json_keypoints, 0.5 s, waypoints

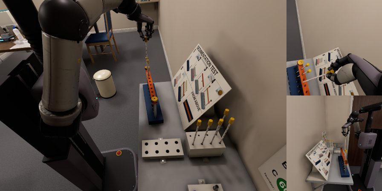R 390 193 1189, 0 0 -100, 92 39 0, 4, tips 13 29 104, 20 44 105, 6 46 105, -8 36 47. Base. Camera 310 -466 1437, 4 74 -67, 99 -14 -9
{"arm": {"points": [390.1, 193.4, 1308.9, 379.2, 188.2, 1188.9, 401.6, 197.6, 1188.9], "thumb": [13.0, 28.6, 103.9], "index": [20.0, 44.4, 105.1], "middle": [5.6, 46.5, 105.1], "ring": [-8.2, 35.8, 46.9]}, "base": [0.0, 0.0, 0.000]}

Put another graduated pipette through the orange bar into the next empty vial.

{"arm": {"points": [388.9, 191.8, 1303.8, 383.1, 190.2, 1183.6, 401.5, 198.0, 1184.2], "thumb": [13.0, 39.5, 100.8], "index": [19.0, 42.4, 104.1], "middle": [4.6, 37.5, 100.1], "ring": [-8.2, 35.1, 47.4]}, "base": [0.0, -0.1, 0.000]}
